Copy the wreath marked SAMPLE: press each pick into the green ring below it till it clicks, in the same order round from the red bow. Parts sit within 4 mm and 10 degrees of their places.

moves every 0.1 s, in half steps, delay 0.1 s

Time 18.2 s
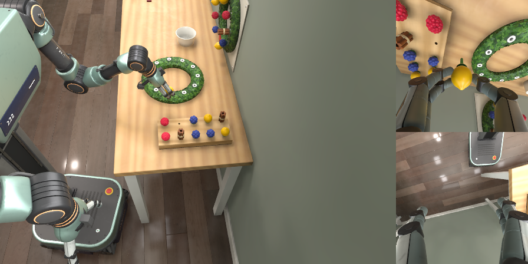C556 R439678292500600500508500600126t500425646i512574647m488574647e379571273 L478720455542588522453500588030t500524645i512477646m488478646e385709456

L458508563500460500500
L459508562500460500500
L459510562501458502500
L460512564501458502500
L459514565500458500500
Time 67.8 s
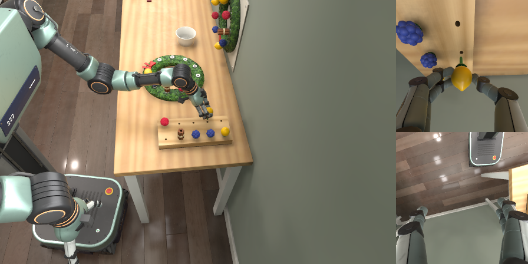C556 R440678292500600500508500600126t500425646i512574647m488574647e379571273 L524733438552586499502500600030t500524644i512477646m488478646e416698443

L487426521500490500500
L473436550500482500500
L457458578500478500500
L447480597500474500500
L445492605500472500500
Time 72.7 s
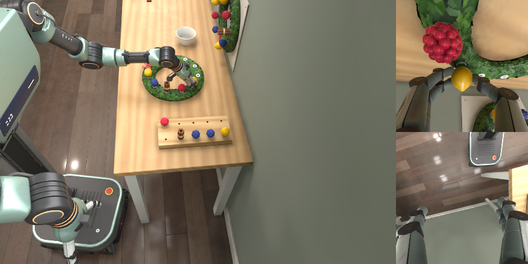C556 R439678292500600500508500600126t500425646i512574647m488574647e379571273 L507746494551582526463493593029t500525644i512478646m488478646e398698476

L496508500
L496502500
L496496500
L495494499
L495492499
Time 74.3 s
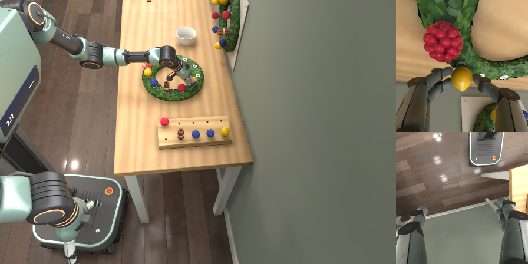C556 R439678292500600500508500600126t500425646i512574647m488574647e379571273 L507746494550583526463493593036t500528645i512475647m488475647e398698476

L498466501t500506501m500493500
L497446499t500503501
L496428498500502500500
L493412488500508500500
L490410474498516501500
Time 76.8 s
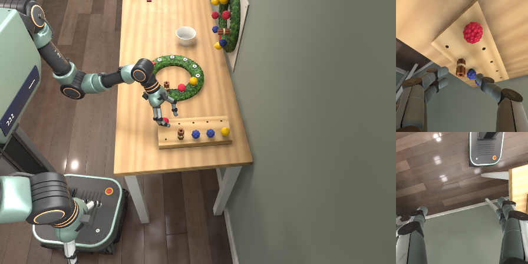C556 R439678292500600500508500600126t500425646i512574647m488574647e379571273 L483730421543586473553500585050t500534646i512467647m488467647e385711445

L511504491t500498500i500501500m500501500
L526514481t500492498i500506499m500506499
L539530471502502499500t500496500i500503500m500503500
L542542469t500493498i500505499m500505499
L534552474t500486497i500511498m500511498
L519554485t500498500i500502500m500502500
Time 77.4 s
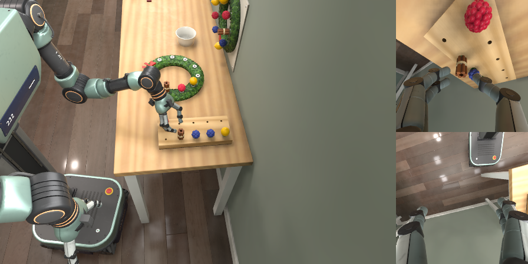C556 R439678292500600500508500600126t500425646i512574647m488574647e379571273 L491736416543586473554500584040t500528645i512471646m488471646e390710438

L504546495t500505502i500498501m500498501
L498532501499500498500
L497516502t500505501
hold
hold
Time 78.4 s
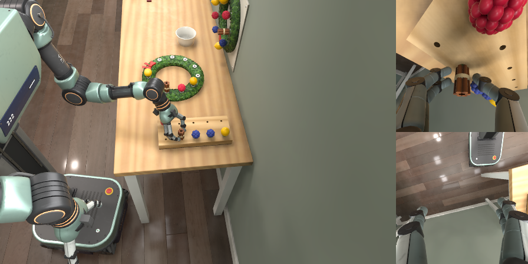C556 R439678292500600500508500600126t500425646i512574647m488574647e379571273 L494747414544586472554500584036t500527646i512474647m488474647e390710437

L498498501t500495500i500505500m500505500
Lt500495500i500505500m500505500
Lt500495500i500505500m500505500
Lt500495500i500505500m500505500
Lt500500499i500505500m500500499
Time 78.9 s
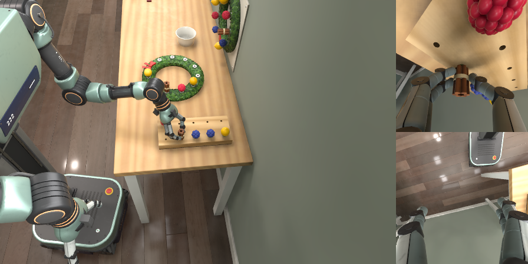C556 R439678292500600500508500600126t500425646i512574647m488574647e379571273 L494747414544586472554500584022t500520646i512482647m488480647e390710437

L498488501t500500499i500505500m500500499
L498476501t500493498i500503499m500505499
L498462501t500481493i500510496m500514496
L498456501t500476490i500514493m500518494
L498456501i500515493
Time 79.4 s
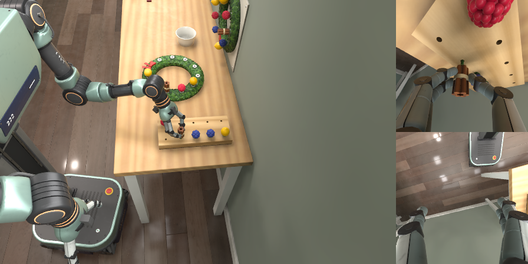C556 R440678292500600500508500600126t500425646i512574647m488574647e379571273 L494741414544586472554500584019t500518645i512484647m488481647e390709436

L498466501i500515494m500518493
L498480501m500519493
L498492501
Lt500478490i500516493
Lm500520492
L498496501t500477489i500517493m500521492
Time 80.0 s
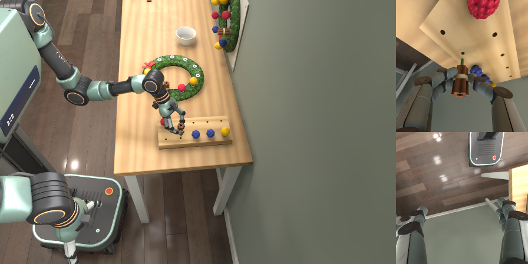C556 R439678292500600500508500600126t500425646i512574647m488574647e379571273 L494736414544586472554500584018t500518645i512484646m488481647e392709436

L498482501
L498464504t500476488i500518492m500522491
L500442512500494500500
L502428524500488500500t500475488i500519492
L508436546500478500500m500523491
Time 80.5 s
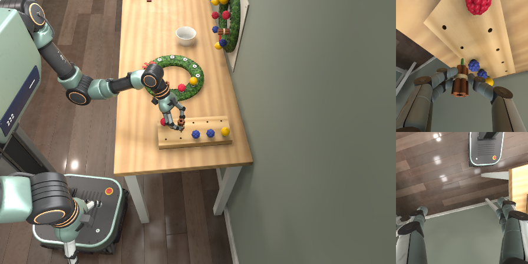C556 R439678292500600500508500600126t500425646i512574647m488574647e379571273 L494727415545586474552500586018t500517645i512484646m488481647e394708436

L512458569500468500500
L514476586500460500500t500474487i500520491m500524490
L515488588500460500500i500521491
L515494588500460500500t500473486m500525489
L514496586500460500500i500521490
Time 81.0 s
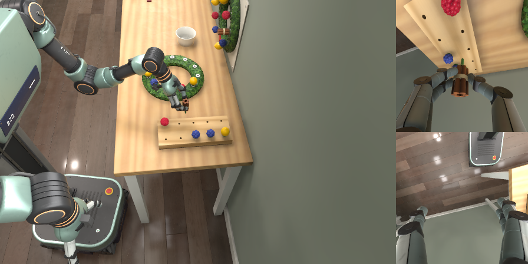C556 R439678292500600500508500600126t500425646i512574647m488574647e379571273 L498719434550586488523500597018t500517645i512484646m488481647e398707448

L514498586500460500500
L516498585500460500500
L516500585500462500500
L515500588502460499500
L514502586502460499500
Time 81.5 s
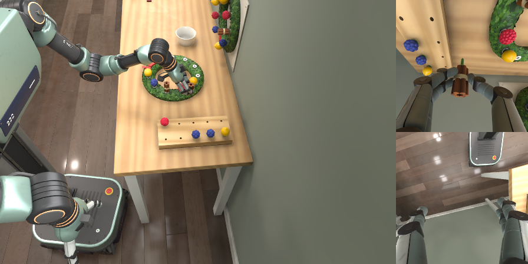C556 R440678292500600500508500600126t500425646i512574647m488574647e379571273 L502719457551586506487500599017t500517645i512484646m488481646e401703463

L516504585500460500500
L516504585499460498500
L516506585499460498500
L517508587502460499500
L516508585502462499500
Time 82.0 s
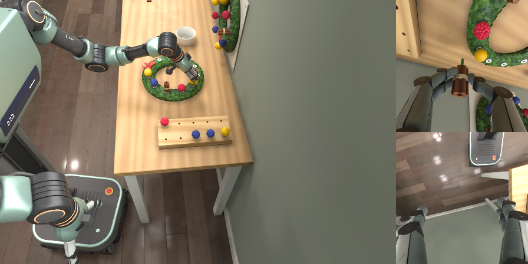C556 R440678292500600500508500600126t500425646i512574647m488574647e379571273 L507721480546586524453501588017t500517645i512484646m488481646e405697471

L514510582500470500500
L512508574500478500500
L510506559
L506504538502494499500
L502500520
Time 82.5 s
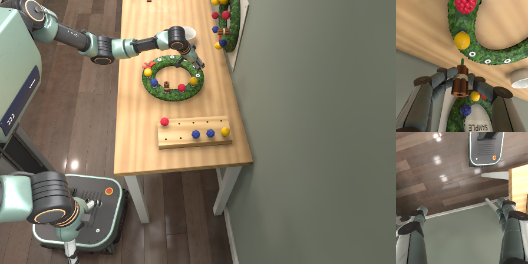C556 R440678292500600500508500600126t500425646i512574647m488574647e379571272 L511724499540586533436500577017t500517645i512484646m488481646e410692477

hold
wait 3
Lt500474487m500526488
hold
hold
hold
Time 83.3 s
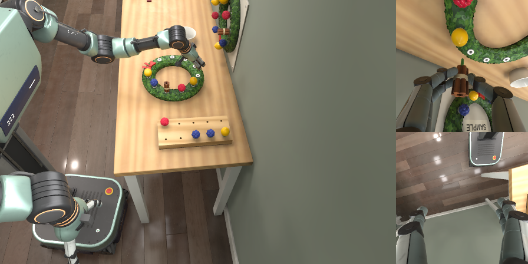C556 R440678292500600500508500600126t500425646i512574647m488574647e379571273 L511724500539585534435500576017t500517645i512485646m488481646e410691477

hold
L497498499
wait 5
L500506516498500501500
L504516535495500503500
L505532550493500504500
L506544552491500505500
L505548536
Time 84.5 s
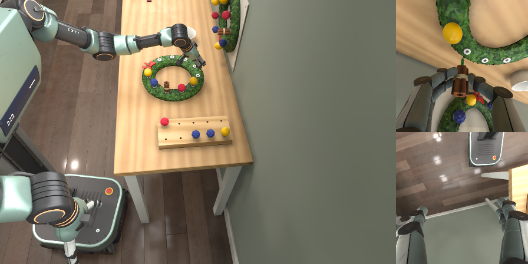C556 R439678292500600500508500600126t500425646i512574647m488574647e379571273 L512731509537588530435501576017t500517645i512485646m488481646e412687480

L502542515
L498536501
L497528499
L497524499
L497522499
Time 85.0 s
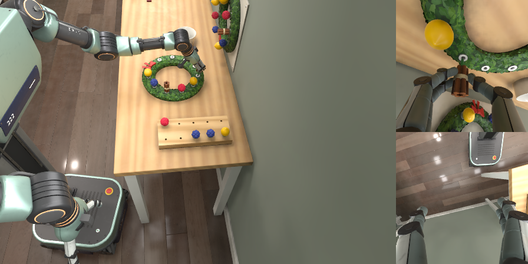C556 R439678292500600500508500600126t500425646i512574647m488574647e379571273 L513740511536588529435502576017t500517645i512485646m488481646e413688479

L497512499
L497502499
L497498499
hold
L497500499
L497512499
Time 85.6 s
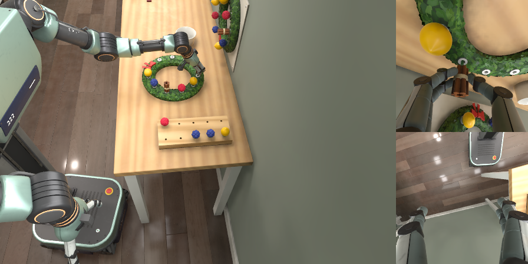C556 R440678292500600500508500600126t500425646i512574647m488574647e379571273 L513742511537588529435502576017t500517645i512485646m488481646e413688478

L497524499
L498526501
L500522500
L497520499
L498522501
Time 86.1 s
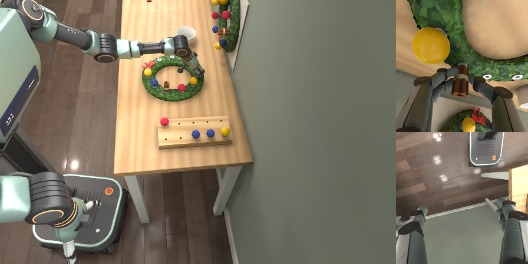C556 R439678291500600500508500600126t500425646i512574647m488574647e379571273 L513746511537588530435502576017t500518645i512485646m488481646e414689477

hold
hold
L500510500t500471485m500523491
L500502500
L501496502
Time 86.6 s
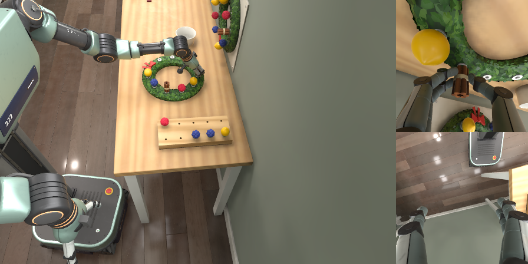C556 R439678292500600500508500600126t500425646i512574647m488574647e380571273 L513746511537588530435502576017t500518645i512485646m488482646e414689476

L500492500
L500492500
hold
hold
hold
L498496501t500485494i500511496m500512496
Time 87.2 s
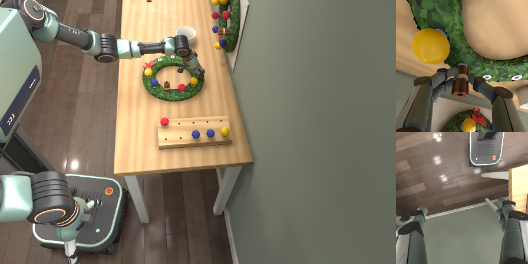C556 R440678292500600500508500600126t500425646i512574647m488574647e379571273 L513746511536588529435502576017t500518645i512485646m488481646e414689477

L498500501t500501500i500501500m500501500
Lt500502500i500498500m500499500
Lt500502500i500497500m500498500
Lt500503500i500496500m500496500
L498496501t500507500i500490500m500492500
L497482499t500514500i500486500m500488500
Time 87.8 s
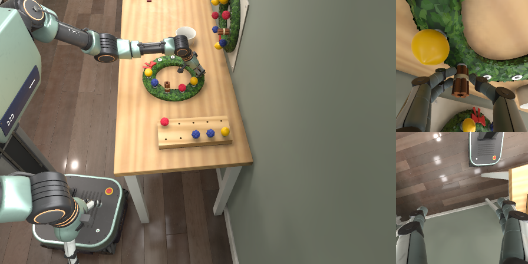C556 R440678292500600500508500600126t500425646i512574647m488574647e379571273 L513746511537588529435502576026t500522645i512481646m488477647e414689477

L497462499t500511500i500488500m500491500
L496438498500502500500
L496418493500504500500
L494406478500512500500
L491408459500522500500i500499500
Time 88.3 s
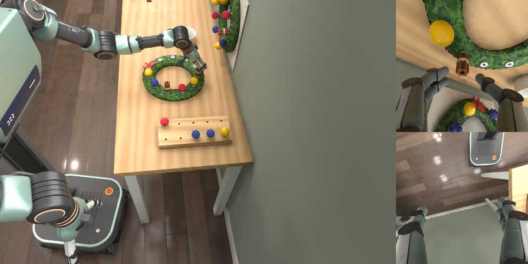C556 R439678292500600500508500600126t500425646i512574647m488574647e379571273 L513730509538588528438502578049t500534645i512468646m488467647e412687481

L485436433502532499500
L482472411501538497500
L480494401501540497500
L482498400501542497500
L483500401502542499500
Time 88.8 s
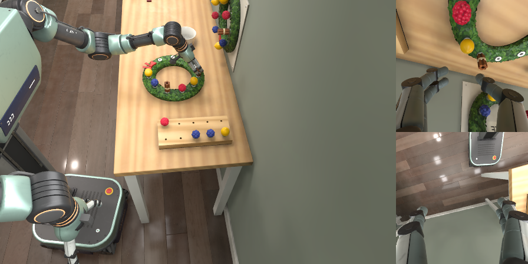C556 R439678292500600500508500600126t500425646i512574647m488574647e379571273 L509722487547587515467501594050t500534645i512467646m488467647e405692481

L481504402500540500500
L481506402499540498500
L481506402499540498500
L482506404501540497500
L481508402501542497500
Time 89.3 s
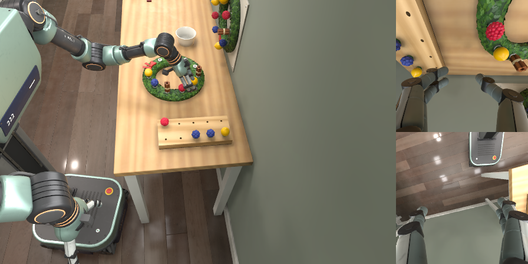C556 R439678292500600500508500600126t500425646i512574647m488574647e379571273 L505723464550586500499501600050t500534645i512467646m488467647e401698474

L481512402499542498500
L484512403499540498500
L483514401498540497500
L482514404498540497500
L485514412499532498500
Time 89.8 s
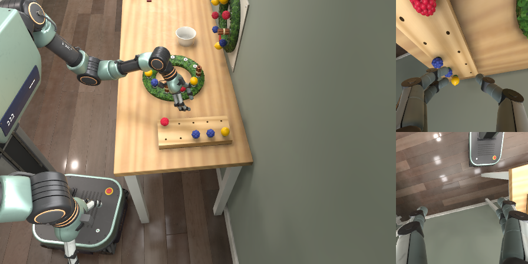C556 R440678292500600500508500600126t500425646i512574647m488574647e379571273 L501727438549585481535500594050t500534645i512467646m488467647e399704459

L485514421500522500500
L490512441500512500500
L492508461
L494502481
hold
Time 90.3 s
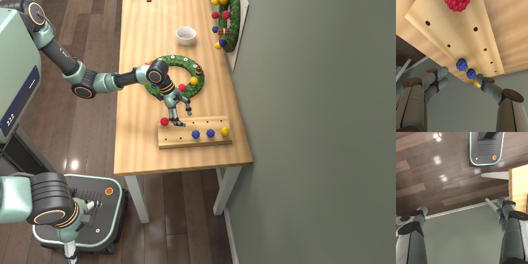C556 R440678291500600500508500600126t500425646i512574647m488574647e379571273 L498730421546585475548500588050t500534645i512467646m488467647e397707443

L498498501
hold
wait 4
L499498503
hold
hold
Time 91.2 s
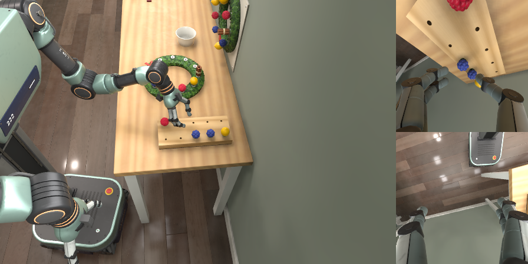C556 R439678292500600500508500600126t500425646i512574647m488574647e379571273 L499730421546585475548500588050t500534645i512467646m488467647e397707443

hold
L513504495
L530514488
L546530480
L552542478502498499500
L540552482
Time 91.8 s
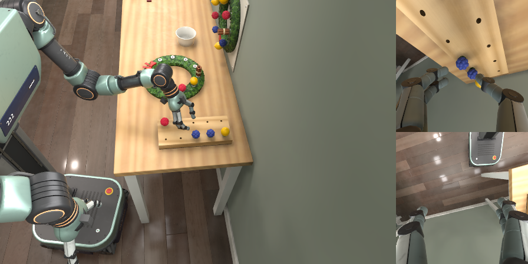C556 R439678292500600500508500600126t500425646i512574647m488574647e379571273 L506735418546585475548500588050t500534645i512467646m488467647e403705439

L522556490
L506548499499500498500
L500534500
L497516502
hold
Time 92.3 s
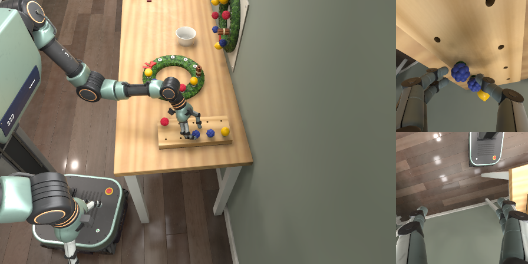C556 R439678292500600500508500600126t500425646i512574647m488574647e379571272 L511746416547585475547500588050t500534645i512467646m488467647e404704438

hold
hold
L499500503t500495500i500505500m500505500
hold
Li500505500m500505500
L498498501t500495500i500505500m500505500
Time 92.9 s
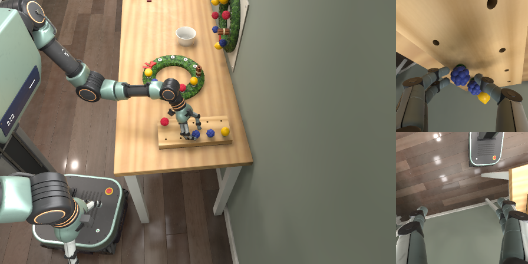C556 R440678292500600500508500600126t500425646i512574647m488574647e379571273 L511747416547585475547500588043t500531645i512470646m488470647e404705438

Lt500495500i500505500m500505500
Lt500495500i500505500m500505500
Lt500495500i500505500m500505500
L498496501t500495499i500503499m500504499
L498488501t500484494i500512496m500512496
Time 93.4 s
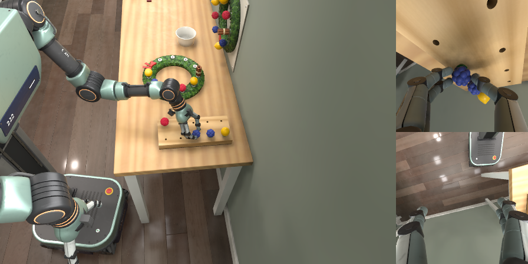C556 R439678292500600500508500600126t500425646i512574647m488574647e379571273 L511747416547585475547500588033t500526646i512475647m488476647e404705438

L498478501t500474489i500520493m500520493
L498464501t500472487i500522492m500522492
L498454501t500472487i500523491m500524491
L498454501t500473488
L498464501i500524491
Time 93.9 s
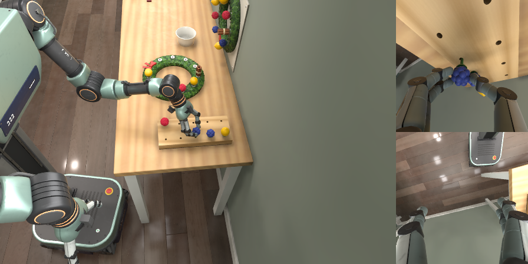C556 R440678292500600500508500600126t500425646i512574647m488574647e379571273 L511741416547585475547500588029t500522644i512476646m488477646e405704438

L498480501
hold
hold
L498484501
L498466504
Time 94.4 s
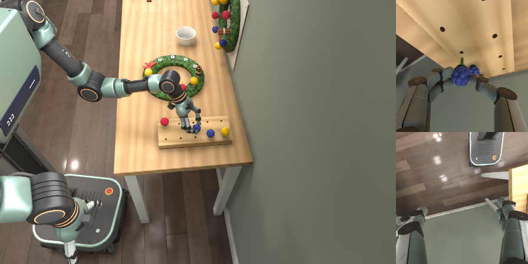C556 R440678292500600500508500600126t500425646i512574647m488574647e379571273 L511736416547585475547500588029t500522644i512476646m488477646e406704438

L498444508500498500500
L496432521500496500500
L494436550500490500500
L490452579500484500500
L489470598500480500500
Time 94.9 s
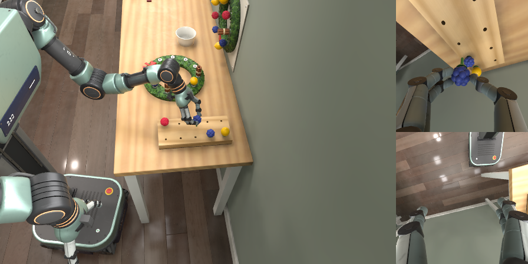C556 R440678291500600500508500600126t500425646i512574647m488574647e379571272 L510722423548585478543500590029t500522644i512476646m488477646e408702445

L486484609500476500500
L486492609500476500500
L488494608500476500500
L488496608500476500500
L488498608500476500500
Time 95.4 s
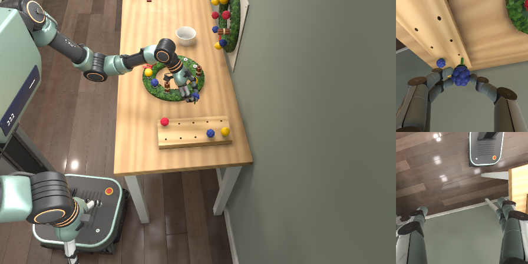C556 R439678292500600500508500600126t500425646i512574647m488574647e379571272 L508719448551585487525500597029t500522644i512476646m488477646e405700464

L487498611500476500500
L487500611500476500500
L487502606500476500500
L486504609500476500500
L487504606500476500500
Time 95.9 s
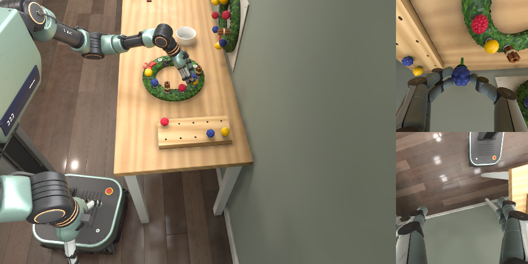C556 R439678292500600500508500600126t500425646i512574647m488574647e379571272 L505719479553585499501500600029t500522644i512476646m488477646e396690490

L488506608502476499500
L489508605502478499500
L488508601499480498500
L489506589499484498500
L490506575502490499500
